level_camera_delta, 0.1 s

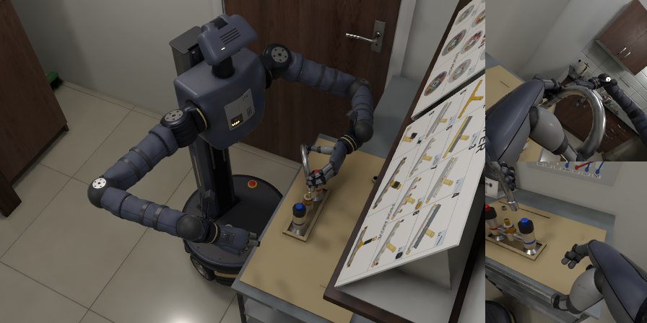R -91 1415 856, 20 86 46, 93 -1 -37, 54, tips 15 12 124, 24 81 125, 7 81 125, -10 40 66, -22 39 59. L 112 1317 1048, -98 17 -7, -6 6 100, 96, tips 16 26 117, 21 -111 121, 4 -111 123, -12 -111 120, -28 -103 103. Base. Camera 1556, -5 77 63, 100 7 0

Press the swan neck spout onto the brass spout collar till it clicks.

R500500500500500500501t500500500i500500500m500500500r500500499l500500500 L504510526503497518500t495493502i499517504m501514502r502511503l500499500
